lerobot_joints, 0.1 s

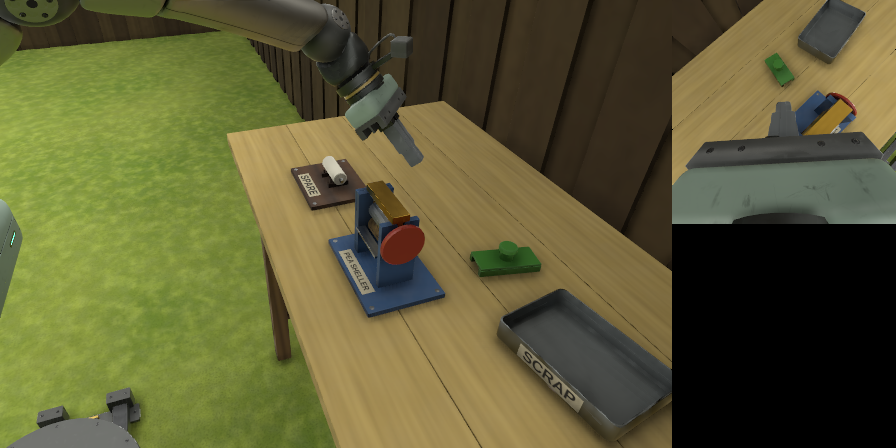R joints 21 50 39 74 -77 53 -96, 778 -81 182, 50 -42 -76, -65 -76 0, 0. Torso joints 517. Base. Camera 453 -666 544, 26 76 -60, 95 -33 -1
{"j1.pos": 20.7, "j2.pos": 50.3, "j3.pos": 38.8, "j4.pos": 74.1, "j5.pos": -76.9, "j6.pos": 53.3, "j7.pos": -95.5, "grip.pos": 0, "t1.pos": 516.8, "forward.pos": 0.0, "left.pos": 0.0, "turn_left.pos": 0.0}

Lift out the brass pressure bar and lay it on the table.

{"j1.pos": 20.7, "j2.pos": 50.3, "j3.pos": 38.8, "j4.pos": 74.2, "j5.pos": -76.9, "j6.pos": 53.2, "j7.pos": -95.5, "grip.pos": 0, "t1.pos": 516.8, "forward.pos": 0.0, "left.pos": 0.0, "turn_left.pos": 0.0}
